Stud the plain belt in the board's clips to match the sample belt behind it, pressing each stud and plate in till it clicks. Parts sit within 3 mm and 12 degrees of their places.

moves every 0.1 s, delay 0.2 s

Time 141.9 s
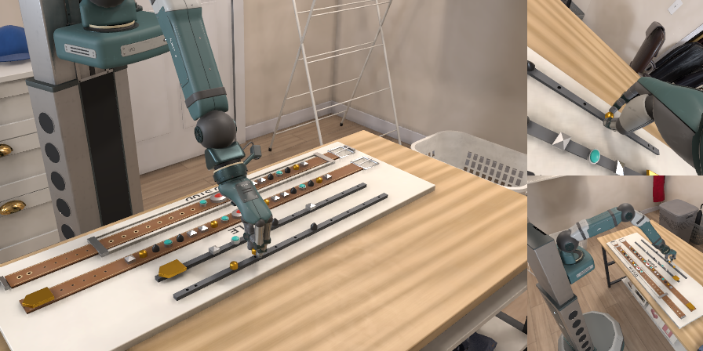C528 R500651465500600499555499416004t515533624i516560626m506544570e450531535

R478492528
R473496536500501500500
R470499539
R468500541501501500500
R467501542501502500500
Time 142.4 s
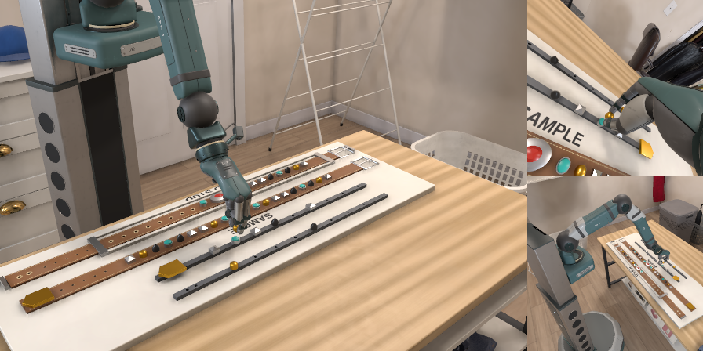C528 R487648481501600498553498415004t515533624i516560626m506544568e447517539

R468501542
R469501541501501501500
R471503537501501501500
R475506531500501500500
R483511521500501500500
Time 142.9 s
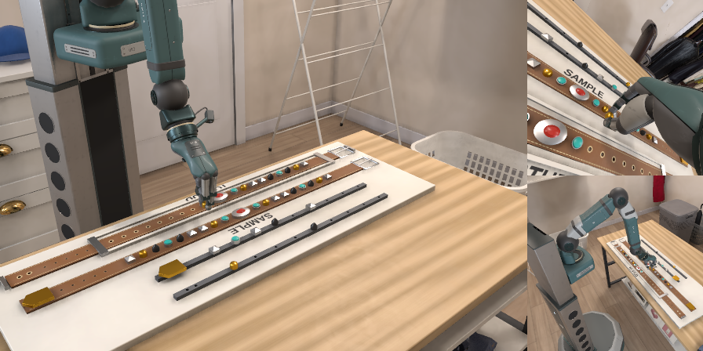C528 R470648503501600499551499414004t515533624i516560626m506544568e443509542

R490514512
R495513505
R499511502
R500507500
hold
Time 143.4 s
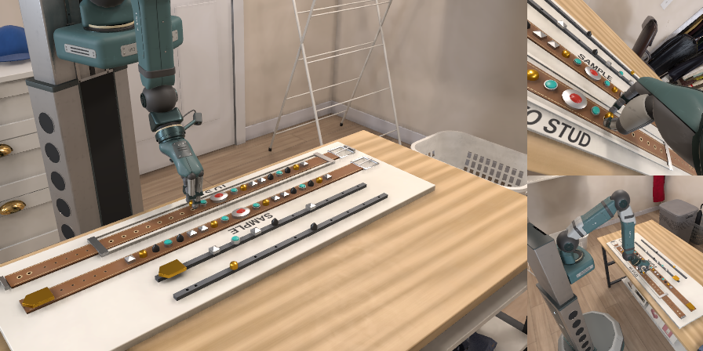C528 R464654510501600499550499413004t515533624i516560626m506544568e443513539

hold
R500500500
hold
Rt501505499
hold
R500501500
Rt501504499i500496499
Rt500501500i500499500
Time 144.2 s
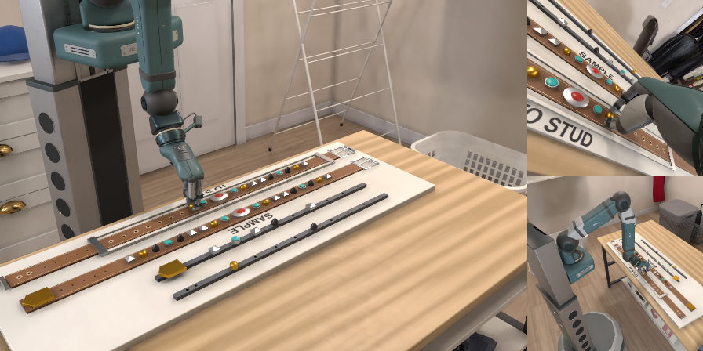C528 R464655510501600499550499413004t515533625i516560626m506544568e443515539

Rt500499500i500501500
Rt500497500i500503500
Rt500495500i500505500
Rt500494500i499506500m500500502
Rt500497500
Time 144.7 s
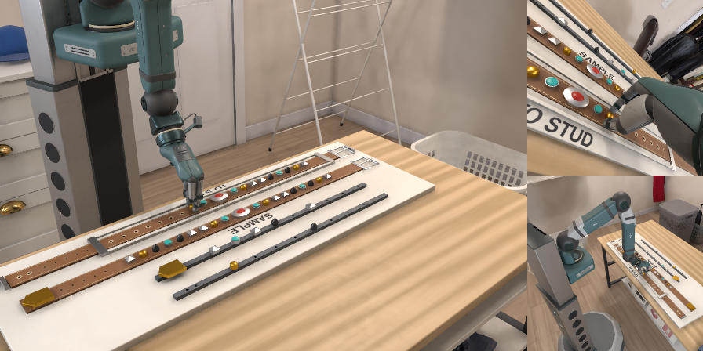C528 R464655510501600499550499413007t515531625i516562626m506544568e444515538

Ri499502500m500500502
Rm500500502
Rm500500502
Rm500500502
Rm500500502
Rm500500502
R500496500m500500502
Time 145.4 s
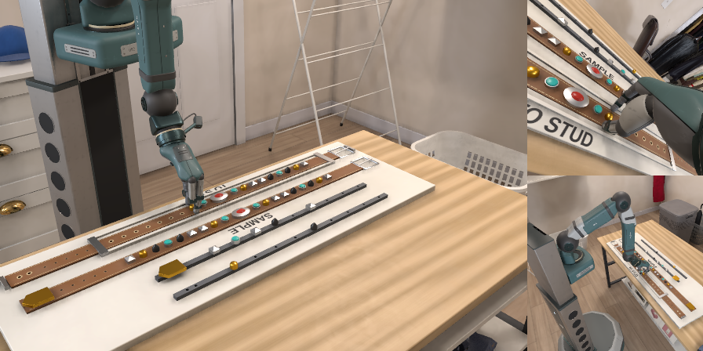C528 R464655510501600499550499413013t515527625i515567626m506544572e444515538

R500491500
R504486500501500499500
R511485500
R522488500501498498500
R533491500501497497500
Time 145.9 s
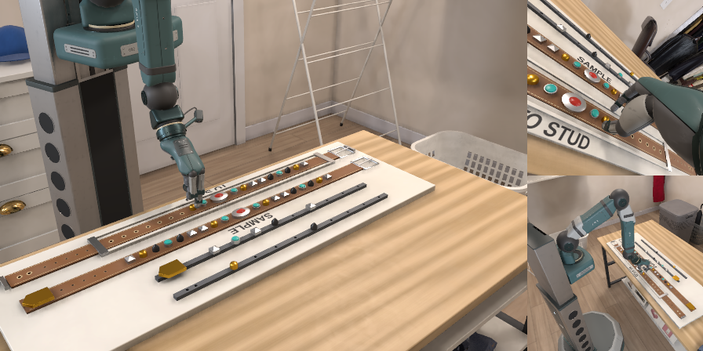C528 R467650510501600500550499414013t515527625i515567626m506543574e443510541

R542496500502496497500
R548499500502495498500
R551500500502494498500
R551499500501495497500
R551499501501496497500
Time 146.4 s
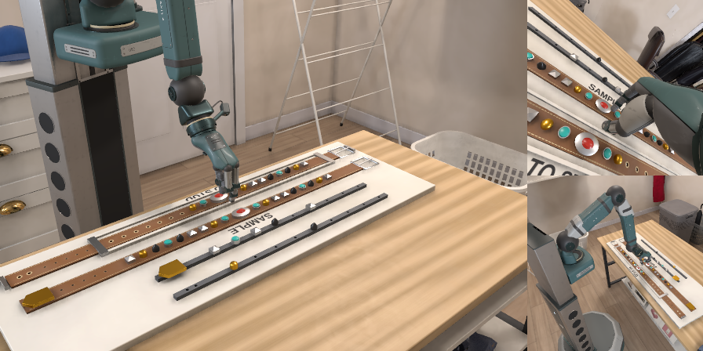C528 R487648510505600503556499417013t515527625i515567626m506543574e450510546

R551500501502496497500
R551500501502496497500
R550499500501497497500
R545501500501498497500
R538503501502499498500
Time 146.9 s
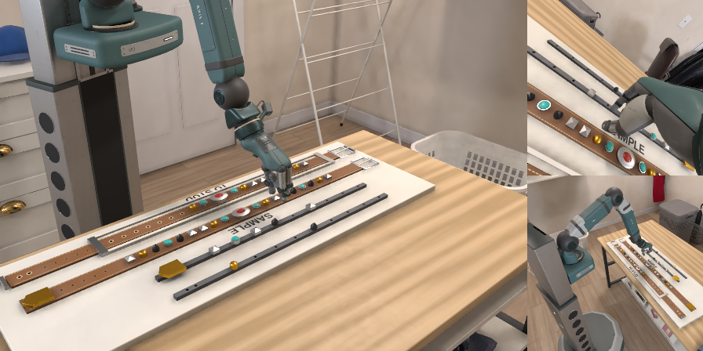C528 R517648510510599507563499422013t515527625i515567626m506543574e462517552

R526505501501500498500
R515507501501500498500
R507506500
R502503500
hold
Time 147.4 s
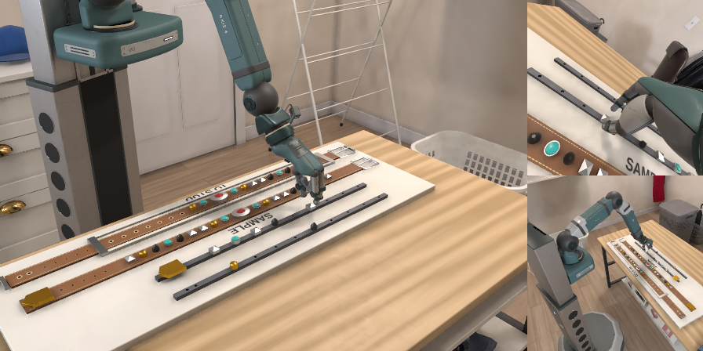C528 R530651510512599509563499423013t515527625i515567626m506543574e467523554

hold
hold
R500506499
R500511500
R500511500
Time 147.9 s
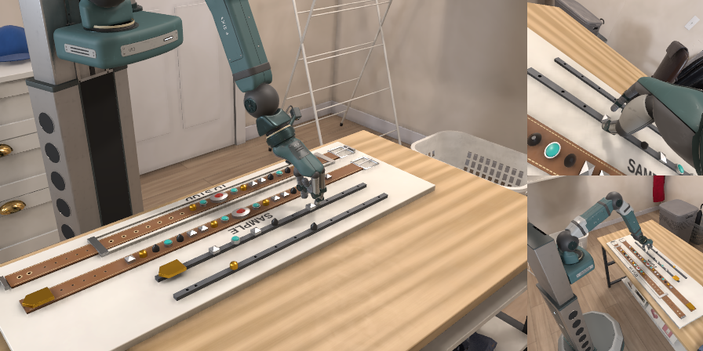C528 R530652510512599509563499423013t515527625i515567626m506543574e468525554

R500507500
hold
hold
Rt500506500i501493500
hold
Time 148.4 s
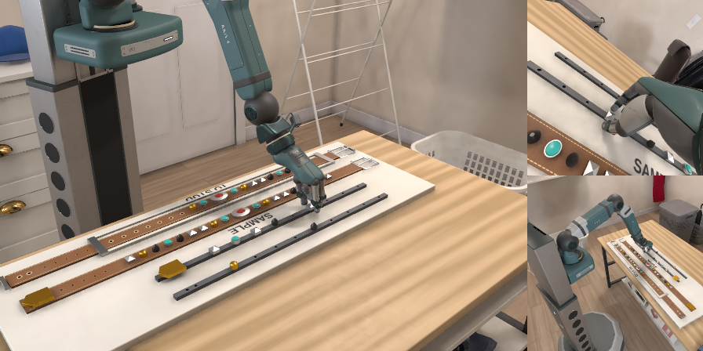C528 R530655510512599509563499423013t515527625i515567626m506543574e468528553

Rt500506500i501492500
Rt500506500i501492500
Rt500503499i500496499
Rt501505498i501494497m500500498
Rm500500497
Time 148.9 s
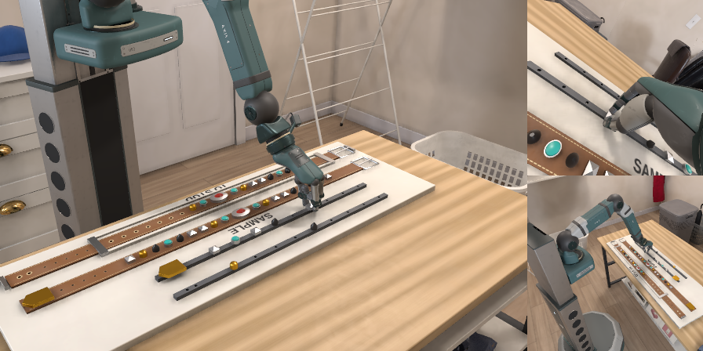C528 R530655510513599509563499423004t515532625i516560627m506543574e468528553

R500495500i501495498m500500497
R499489500t500504499i500496499m500500497
R495486500499499501500
R491486499498498502500
R480489499498498503500m500500498
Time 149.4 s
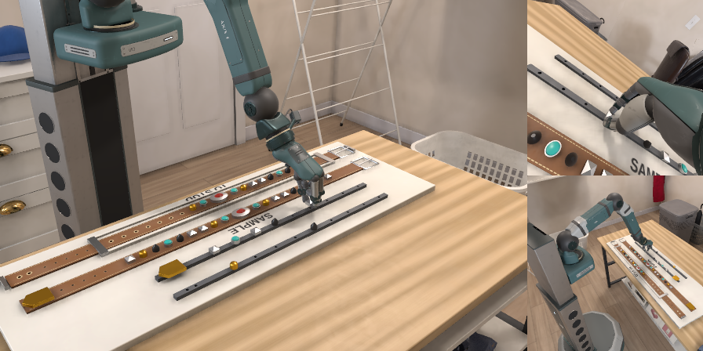C528 R529652510512599509564499423004t515532624i516559626m507544571e468526553

R470492499498499503500
R462495498497499503500
R457499498497500504500
R455500498497501504500
R454500497497501504500
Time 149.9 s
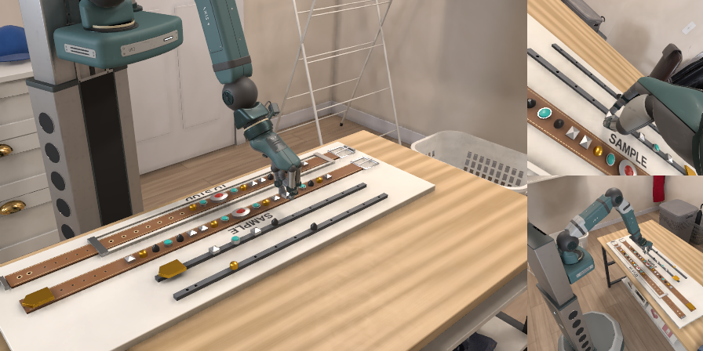C528 R514648509507600504566498424004t515532624i516559626m507544568e462517552

R454501497497501504500
R454500497497501504500
R454500497498502504500
R453500497498502504500
R453500497497503504500
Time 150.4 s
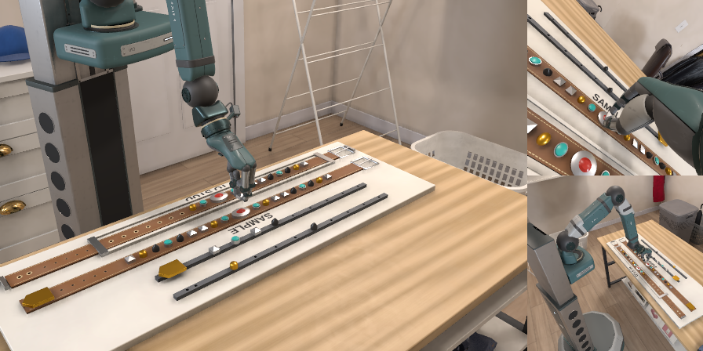C528 R487648508500600498564498423004t515532624i516559626m507544568e451510547

R454501497497503504500
R458504497497502504500
R464507498498501504500
R475510498498500504500
R485513498498499503500
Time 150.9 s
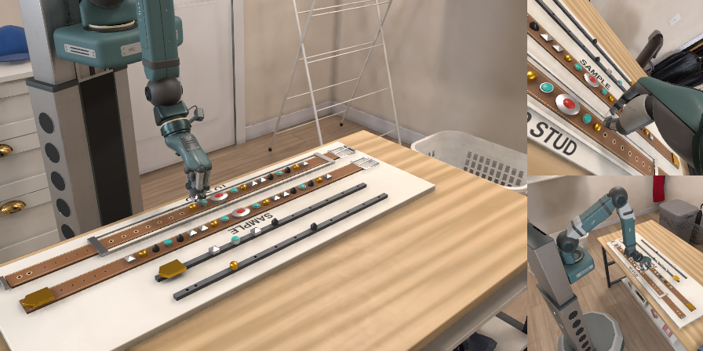C528 R465649506493600493561498420004t515532624i516559626m507544568e443509542

R493513499
R498510499
R499506499
hold
R500501501
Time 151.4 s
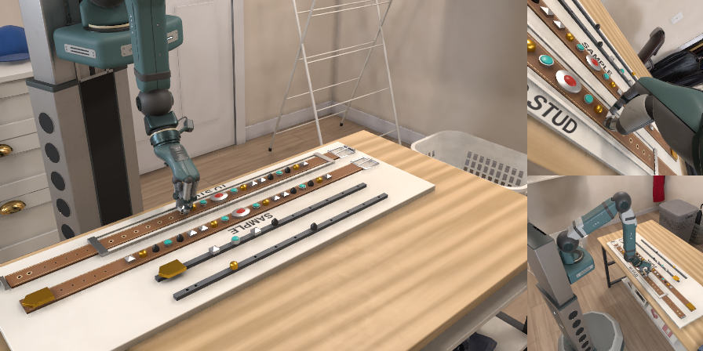C528 R460655506490599491561499421004t515532624i516559626m507544568e441515537

hold
R500500500
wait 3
R500501500t500503499i500497499
Rt500501500i500499500
Rt500499500i500501500
Rt500497500i500503500
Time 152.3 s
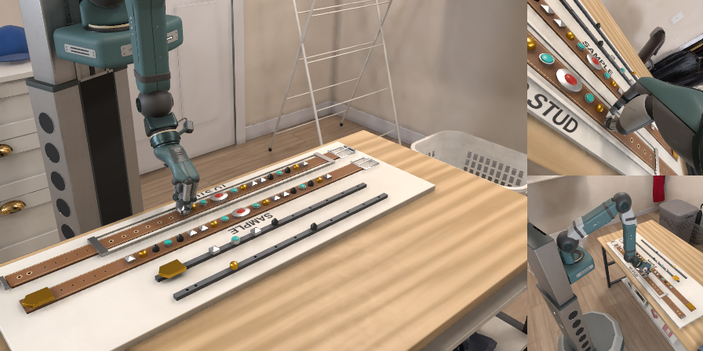C528 R460655506490599491561499421004t515532624i516559626m507544568e441515537

Rt500495500i499505500
Rt500494500i499507500m500500502
Rt500498500i499505500m500499503
Ri500502500m500499504
hold
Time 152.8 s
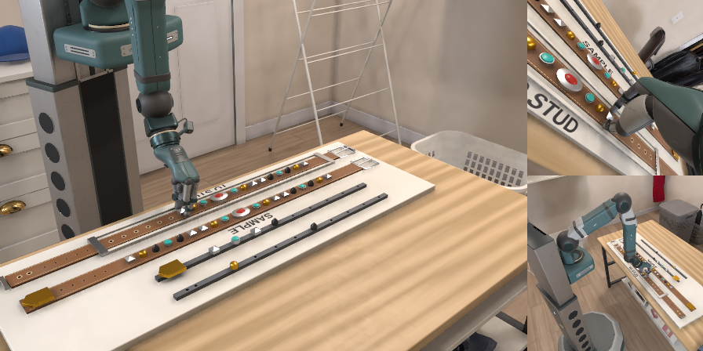C528 R460655506490599491561499421012t515527625i515564626m507544569e441515537

Rm500500502
R500499500m500501502
R500495500
R501491500
R505487498
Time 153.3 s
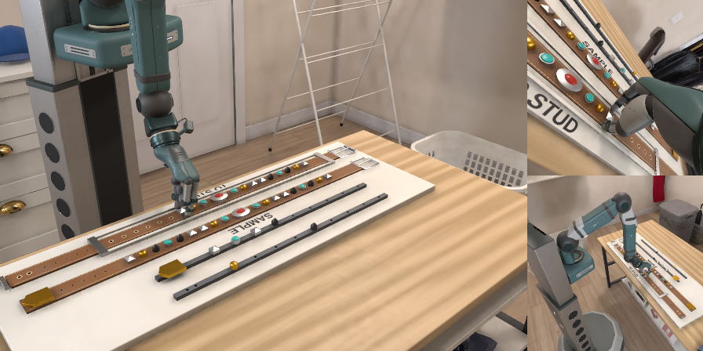C528 R460655506490599491561499421013t515527625i515567626m507543573e441515537

R510485495501500499500
R520488490502500498500
R531491484502499498500
R539495479501498498500
R544498477501498498500
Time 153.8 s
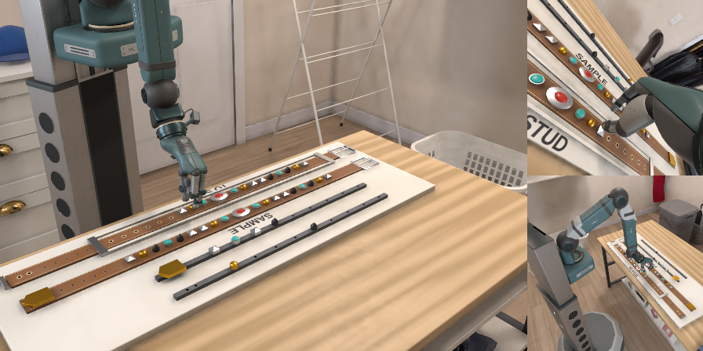C528 R468648501492599493562499421013t515527625i515567626m507544574e442510541

R546500477502498498500
R546500477501498498500
R542501480501499497500
R535503483501500497500
R524505488501501498500
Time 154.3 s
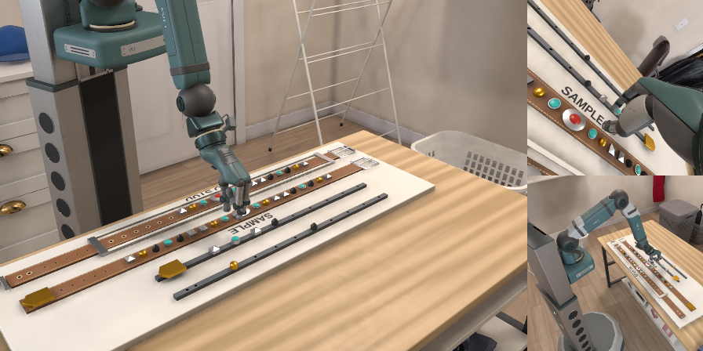C528 R492648489496600496564499423013t515527625i515567626m507544574e450516542

R514507493501501498500
R507506497
hold
R500501501
hold
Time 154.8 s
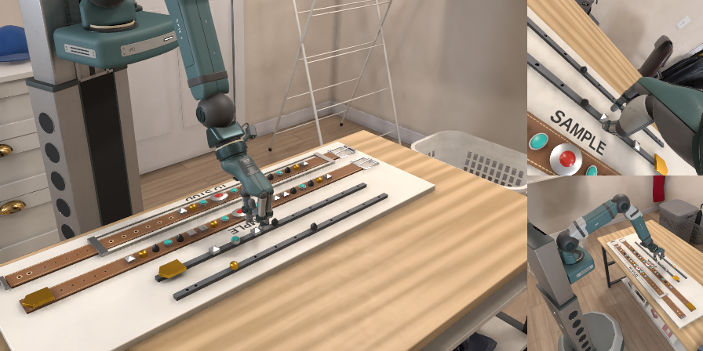C528 R500651485498600497563499423013t515527625i515567626m507544574e453522541

hold
hold
R500505500
R500510500
R500511500
R500508500
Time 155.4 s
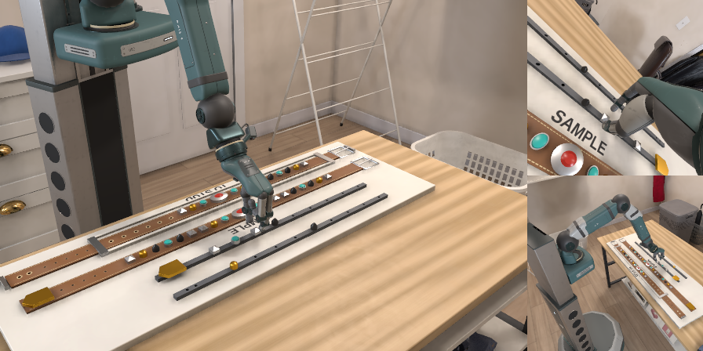C528 R500652486499600497564499423013t515527625i515567626m507544574e454523541

hold
hold
Rt500506500i500493500
hold
Ri501493500
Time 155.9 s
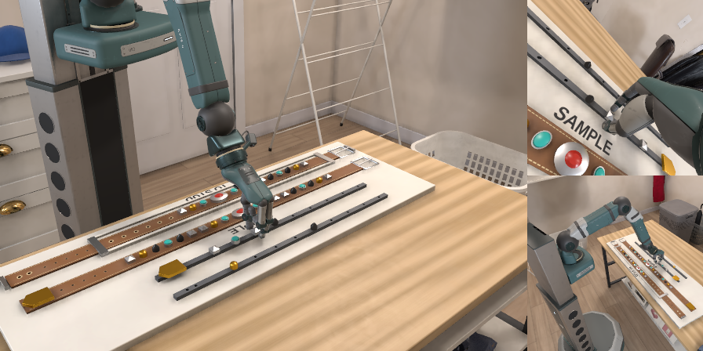C528 R500655486499600497564499423013t515527625i515566626m507544574e454525540

Rt500505500i501493500
Rt501502499i501495499
Rt501504499i501494498m500500498
R500500500m500500497
R500495500i500496498
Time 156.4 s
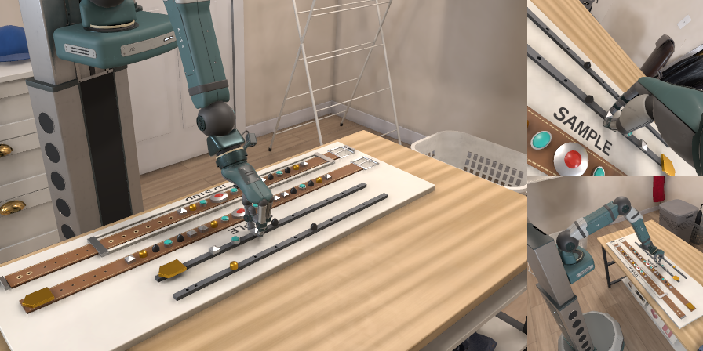C528 R500655486499600497564499423005t515532625i516560627m507544574e454525540

R499489500m500500497
R496487502500499501500
R491487504499499501500
R482489506499499502500
R472491510498499502500m500500498
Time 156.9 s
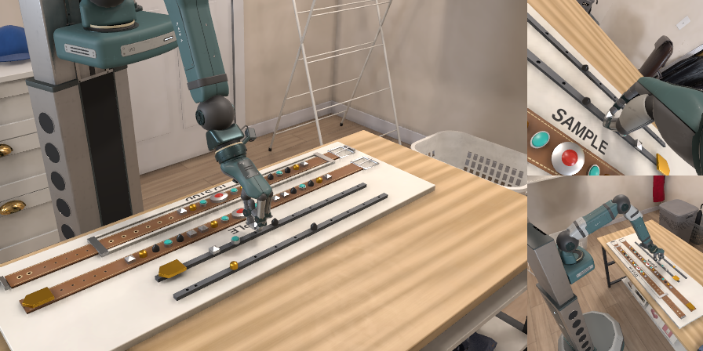C528 R499652486498600497564499423005t515532625i516559625m507544570e453522541

R464495513498500502500
R460499514499501503500
R458501514499501503500
R458501514498502503500
R457500514498502503500
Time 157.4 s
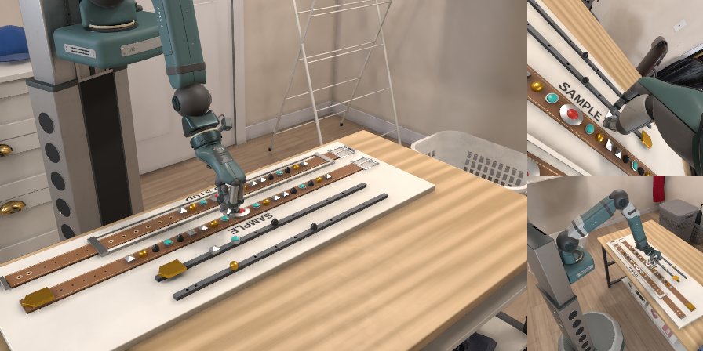C528 R483648491494600493564499423005t515532625i516559625m507544568e447513542

R458501514498503503500
R462504513499503503500
R467507511499502503500
R477510507498500502500
R487513504499499502500
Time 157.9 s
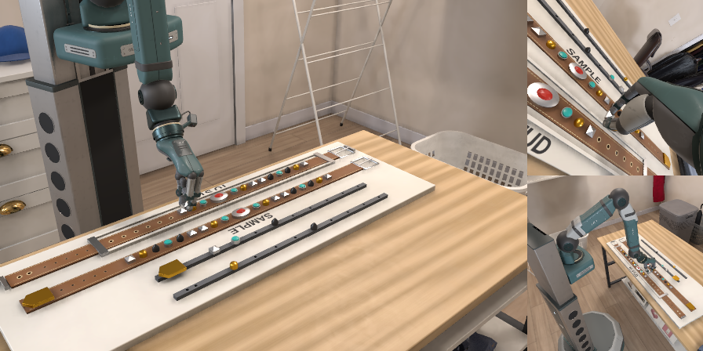C528 R459649500489599490561499421005t515532625i516559625m507544568e437510538

R493513501
R497510500500500501500
R499506500
hold
hold
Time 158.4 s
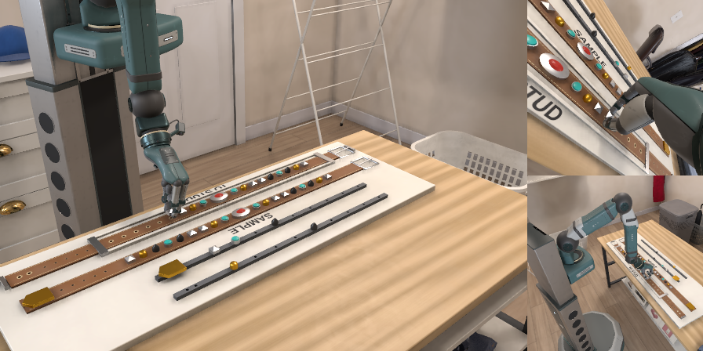C528 R454654501486598489561499421005t515532625i516559625m507544568e437514536

hold
R501501499
Rt500504499i500497500
R500501500t500501500i500499500
Rt500499500i500501500
Rt500496500i500503499
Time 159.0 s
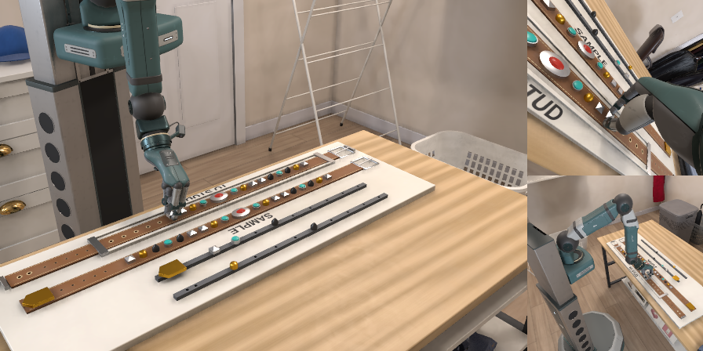C528 R454655501486598489561499421005t515532625i516560626m507544568e437515535

Rt500494500i499505500
Rt500494500i499507500m500500502
Rt500496500i499505500
Rt500500499i500503500
Rt500502500m499500502
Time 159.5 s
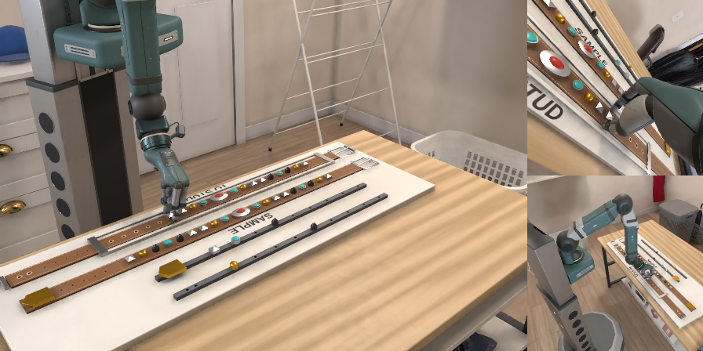C528 R454655501486598489561499421014t515526625i515565626m507544569e437515535

Ri501500500m499500502
R500499500t500501500i500499500
R500495500m500500502
R501491500t500501500m500500502
R505487500500500499500m500500502
R511485498501500499500m500500502
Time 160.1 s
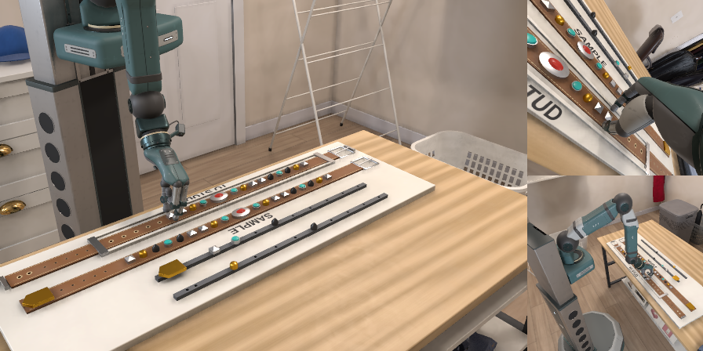C528 R454653501487598488561499421012t515527624i515566626m506544573e437514536

R522488496502499498500
R533492494501497498500
R542496493501495498500
R548498493502495498500
R550499493502496498500
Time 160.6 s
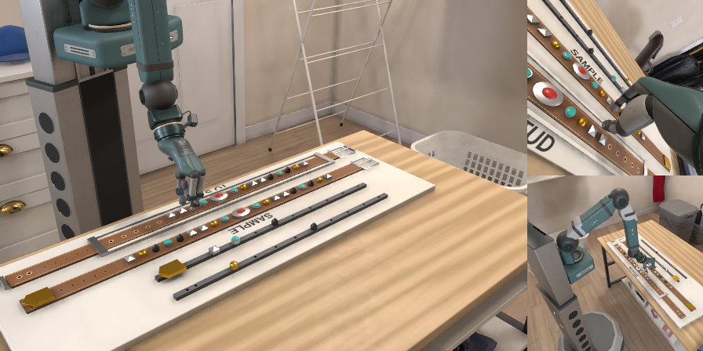C528 R468648499490599490565499424012t515528625i515566626m506544574e442510541

R551499492502496497500
R551500492502496497500
R551500493502496498500
R551499493502497498500
R550499493501498497500
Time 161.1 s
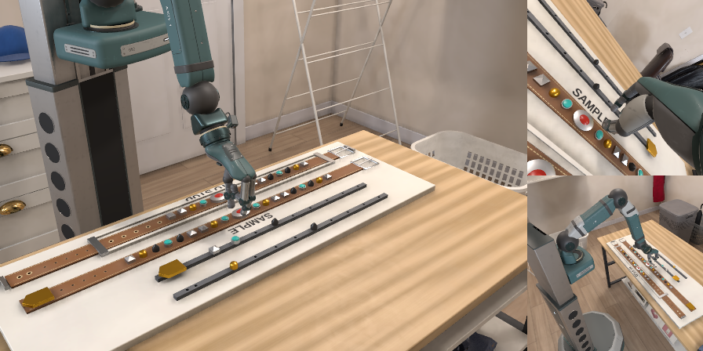C528 R496648494494600494570500429012t515528625i515566626m506544574e453515545

R550500493501498497500
R549500493502498497500
R545501494
R538503495502500498500
R526506496501501498500
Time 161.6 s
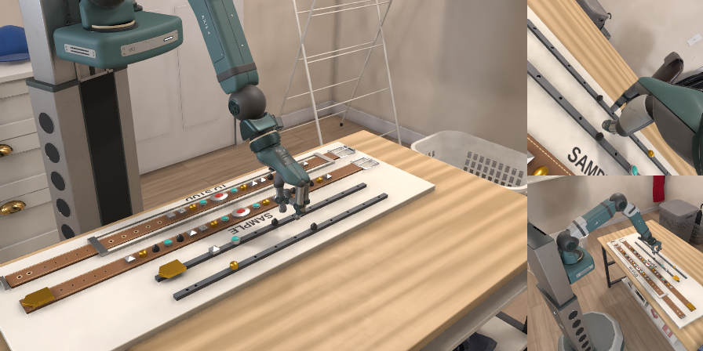C528 R522648491498600498573499431012t515528625i515566626m506544574e462526547

R515507498500501498500
R507505499
R502503500
hold
R500500500500500500500
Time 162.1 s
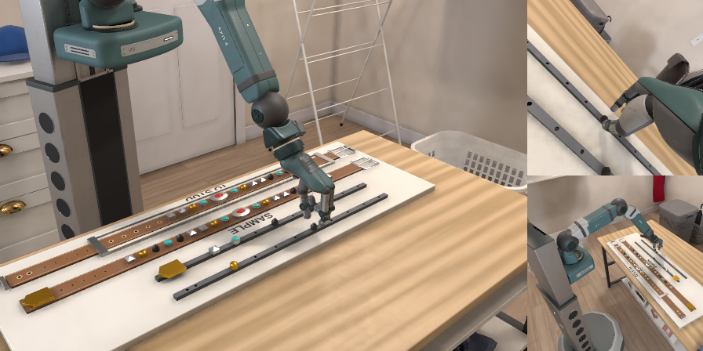C528 R530651489501600499572499431012t515528625i515566626m506544574e465532547

hold
R500500500
R500501500
R500506501
R500510501
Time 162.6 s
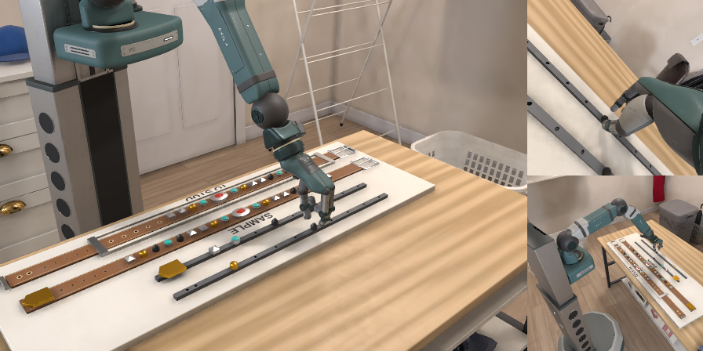C528 R530651489501600499572499431012t515528625i515566626m506544574e465532547

R500510500
R500507499
R499504500
hold
R500500500
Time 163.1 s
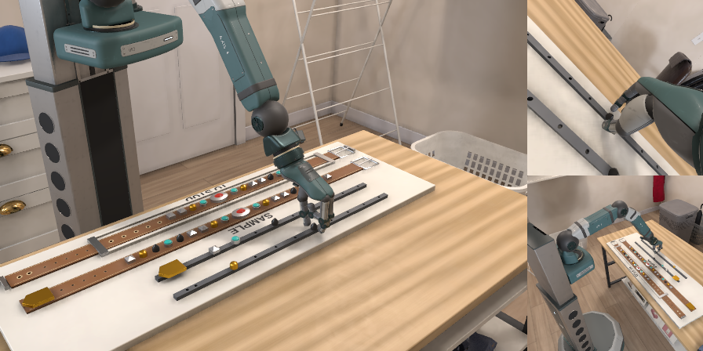C528 R530655490501600499572499431012t515528625i515566626m506544574e466536547

Rt500505500i500494500
hold
Rt500506500i501494500
Rt500505500i501493500
Rt500501500i501497500
Rt500504498i500495498m500500499
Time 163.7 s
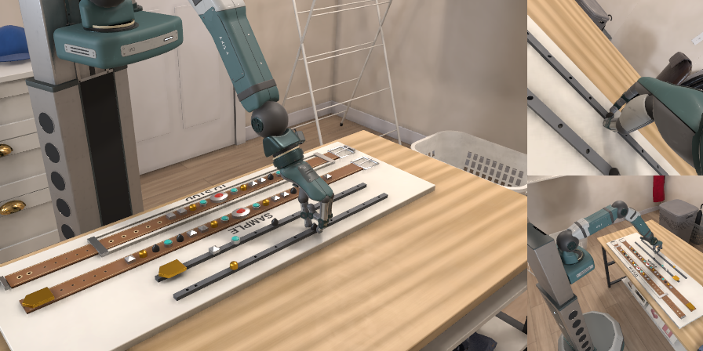C528 R530656490501600499572499431004t515533625i516561626m506544574e466536547

R500499500m500500497
R500495500t501508498i501494498
R499490500t501507499m500500497
R495486501500501500500m500500497
R488485501
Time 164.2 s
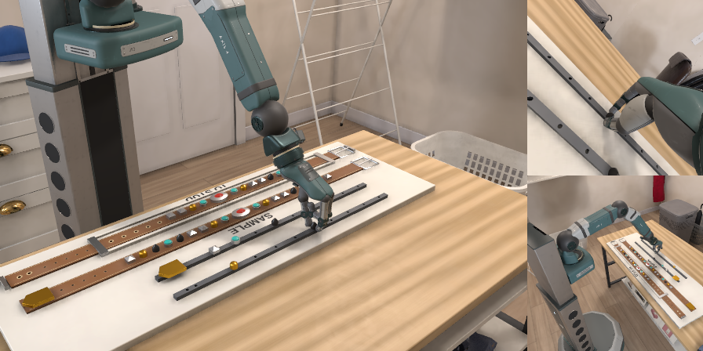C528 R530655490501600499572499431003t515533624i516559625m506544572e465535547

R476488502500503500500
R464492503500504500500
R455496504500505500500
R449499504501507500500
R446500504501507500500
